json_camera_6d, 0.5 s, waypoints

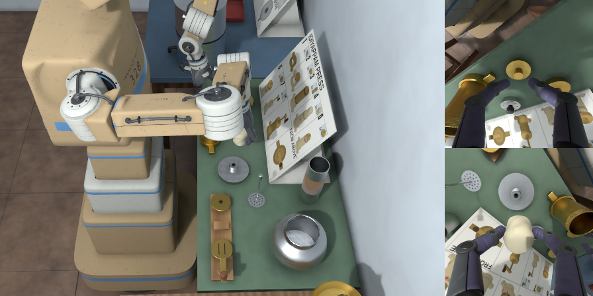R 54 -36 1362, 7 51 86, -71 -58 40, 40, tips 0 -29 146, 0 28 147. L -38 -163 1558, 24 69 68, 48 -69 53, 28, tips 0 23 146, 0 -22 147. Base. Camera 1219, 3 -59 -80
{"right": {"position": [0.054, -0.036, 1.362], "rotation": [-0.702, 0.636, -0.321, -0.709, -0.578, 0.404], "gripper": 0.040, "thumb": [0.000, -0.029, 0.146], "index": [0.000, 0.028, 0.147]}, "left": {"position": [-0.038, -0.163, 1.558], "rotation": [-0.844, -0.204, 0.496, 0.481, -0.695, 0.534], "gripper": 0.028, "thumb": [0.000, 0.023, 0.146], "index": [0.000, -0.022, 0.147]}, "base": [0.000, 0.000, 0.000]}

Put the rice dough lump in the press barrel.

{"right": {"position": [-0.026, -0.117, 1.392], "rotation": [-0.693, 0.644, -0.324, -0.717, -0.574, 0.395], "gripper": 0.025, "thumb": [0.000, -0.024, 0.145], "index": [0.000, 0.023, 0.146]}, "left": {"position": [-0.038, -0.163, 1.558], "rotation": [-0.844, -0.204, 0.495, 0.481, -0.694, 0.535], "gripper": 0.028, "thumb": [0.000, 0.023, 0.145], "index": [0.000, -0.022, 0.147]}, "base": [0.000, 0.000, 0.000]}
